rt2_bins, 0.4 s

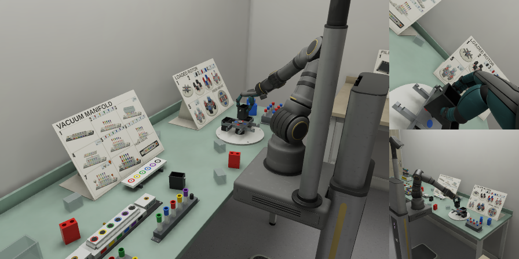R 355 -299 948, 21 -1 -98, 97 -7 21, 30, tips 13 18 104, 20 61 105, 6 61 105. Base. Camera -200 1023 1523, 48 -76 -43, -85 -52 -1

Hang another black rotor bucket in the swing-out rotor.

0 107 121 110 127 129 134 206 128 128 128 128 128 128 128 128 128 128 128 128
